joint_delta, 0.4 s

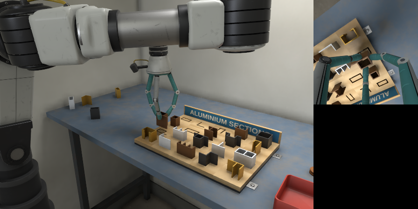R joints 101 54 -97 118 -89 87 -148, 432 -171 881, 1 -2 -100, 85 52 0, 23, tips 0 -17 199, 14 8 199, -17 10 199. Torso joints 286. Base. Camera -139 -729 1217, 66 67 -35, 71 -71 -2

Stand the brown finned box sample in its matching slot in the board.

R483486490497482494506485t499508498i496496499m511490496
